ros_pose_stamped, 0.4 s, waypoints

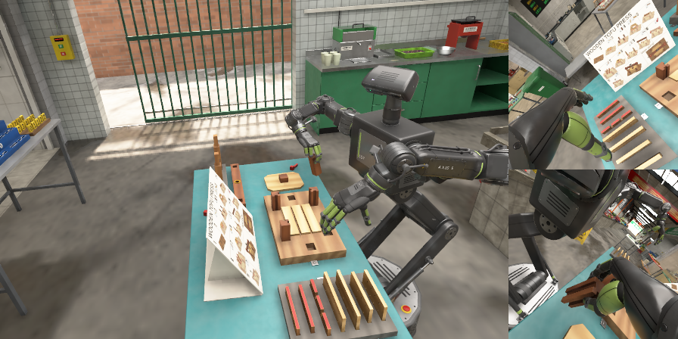R 208 -245 142, -3 25 -97, -11 96 25, 24, tips 16 27 124, 24 66 125, 6 67 125, -10 40 63, -21 39 57. L 479 380 315, 0 1 -100, -94 34 0, 96, tips 15 12 123, 21 -106 124, 4 -106 125, -13 -107 122, -28 -104 102. Base. Camera 938 972 903, -29 -82 -49, -93 36 -6
right_pose: {position: {x: 0.2080, y: -0.2451, z: 0.1424}, orientation: {x: 0.056, y: -0.990, z: -0.127, w: 0.007}}
right_gripper: {position: 0.0239}
right_thumb: {thumb_x: 0.0161, thumb_y: 0.0272, thumb_z: 0.1239}
right_index: {index_x: 0.0238, index_y: 0.0656, index_z: 0.1251}
right_middle: {middle_x: 0.0063, middle_y: 0.0666, middle_z: 0.1249}
right_ring: {ring_x: -0.0101, ring_y: 0.0400, ring_z: 0.0634}
right_little: {little_x: -0.0209, little_y: 0.0394, little_z: 0.0572}
left_pose: {position: {x: 0.4787, y: 0.3802, z: 0.3147}, orientation: {x: -0.574, y: 0.819, z: 0.002, w: 0.002}}
left_gripper: {position: 0.0960}
left_thumb: {thumb_x: 0.0151, thumb_y: 0.0120, thumb_z: 0.1231}
left_index: {index_x: 0.0211, index_y: -0.1056, index_z: 0.1242}
left_middle: {middle_x: 0.0040, middle_y: -0.1062, middle_z: 0.1253}
left_ring: {ring_x: -0.0126, ring_y: -0.1069, ring_z: 0.1215}
left_little: {little_x: -0.0282, little_y: -0.1044, little_z: 0.1022}
base: {forward: 0.0000, left: 0.0000, turn_left: 0.000}

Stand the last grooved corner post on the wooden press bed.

right_pose: {position: {x: 0.2418, y: -0.1623, z: 0.2129}, orientation: {x: 0.214, y: -0.968, z: -0.127, w: 0.029}}
right_gripper: {position: 0.0087}
right_thumb: {thumb_x: 0.0168, thumb_y: 0.0450, thumb_z: 0.1182}
right_index: {index_x: 0.0227, index_y: 0.0549, index_z: 0.1225}
right_middle: {middle_x: 0.0061, middle_y: 0.0560, middle_z: 0.1210}
right_ring: {ring_x: -0.0101, ring_y: 0.0401, ring_z: 0.0598}
right_little: {little_x: -0.0207, little_y: 0.0394, little_z: 0.0537}
left_pose: {position: {x: 0.4800, y: 0.3804, z: 0.3141}, orientation: {x: -0.574, y: 0.819, z: 0.002, w: 0.002}}
base: {forward: 0.0002, left: 0.0002, turn_left: 0.000}
